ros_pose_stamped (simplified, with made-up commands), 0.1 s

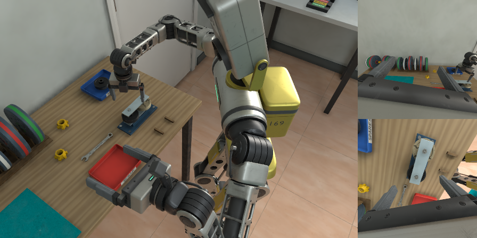R 434 -213 167, 0 0 -100, -99 13 0, 110. L 393 307 500, 84 -53 -7, -53 -81 -24, 110. Base. Camera 257 646 1069, -2 -63 -77, -100 4 0
right_pose: {position: {x: 0.4343, y: -0.2126, z: 0.1672}, orientation: {x: 0.661, y: -0.750, z: 0.002, w: 0.000}}
right_gripper: {position: 0.1100}
left_pose: {position: {x: 0.3930, y: 0.3066, z: 0.4997}, orientation: {x: 0.672, y: -0.288, z: 0.674, w: 0.107}}
left_gripper: {position: 0.1100}
base: {forward: 0.0000, left: 0.0000, turn_left: 0.000}

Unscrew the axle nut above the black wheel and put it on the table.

right_pose: {position: {x: 0.4368, y: -0.2097, z: 0.1463}, orientation: {x: 0.663, y: -0.749, z: -0.001, w: -0.002}}
right_gripper: {position: 0.0758}
left_pose: {position: {x: 0.3930, y: 0.3066, z: 0.4996}, orientation: {x: 0.672, y: -0.288, z: 0.674, w: 0.107}}
base: {forward: -0.0001, left: 0.0000, turn_left: 0.000}
